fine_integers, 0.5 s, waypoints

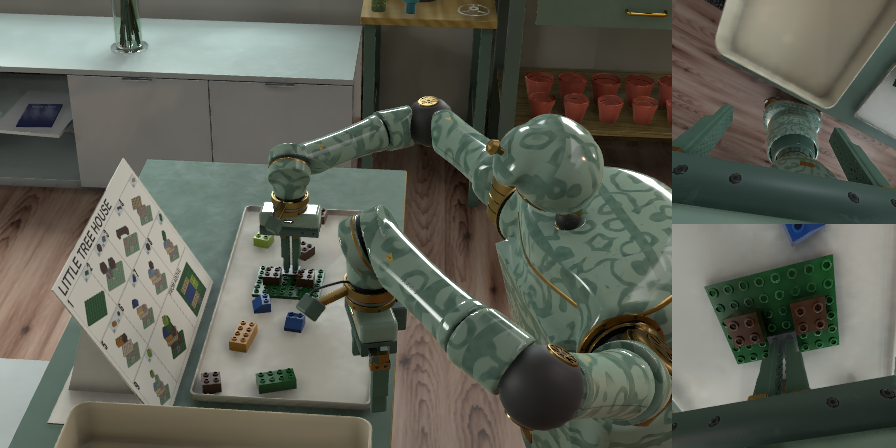R 475 -476 824, 0 1 -100, 96 -28 0, 6. L 462 164 1059, 0 0 -100, 0 -100 0, 110. Base. Camera 720 1307 2002, -16 -84 -52, -98 18 1
47530,-47613,82413,-25074,-18863,-56,577,46191,16385,105915,31412,12,-1,11000,0,0,0

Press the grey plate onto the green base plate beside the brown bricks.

47487,-47594,81739,-25066,-18839,-30,788,46226,16365,105880,31414,12,0,11000,-10,15,3
